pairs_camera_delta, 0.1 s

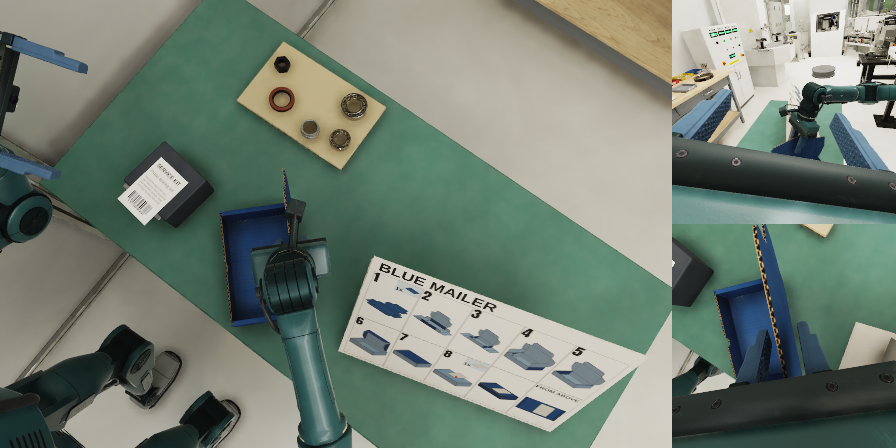R -72 34 877, -6 -21 98, 99 -14 4, 30. L -303 -114 584, 95 32 0, -32 94 14, 110. Base. Camera 1058, 0 -22 -98

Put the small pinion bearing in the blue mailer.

R: position x=+0 y=-2 z=-7 | L: position x=+0 y=+0 z=+0 | base forward=+0 left=+0 turn_left=+0.0
